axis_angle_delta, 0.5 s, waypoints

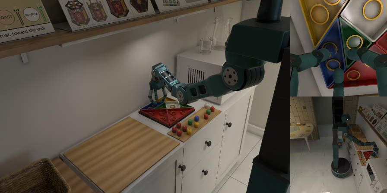R 678 -121 865, 1 0 -100, -87 50 -1, 35, tips 0 -26 153, 22 13 152, -22 13 153. Base. Camera -306 685 1568, 71 -52 -47, -60 -80 -4

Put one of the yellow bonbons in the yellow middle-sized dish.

position: -18.3 -1.8 1.0; rotation: -0.13 -0.14 -0.98 21.0; gripper: 3.5; thumb: 0.0 0.0 0.0; index: 0.0 0.0 0.0; middle: 0.0 0.1 0.0
base: 0.0 0.0 0.0
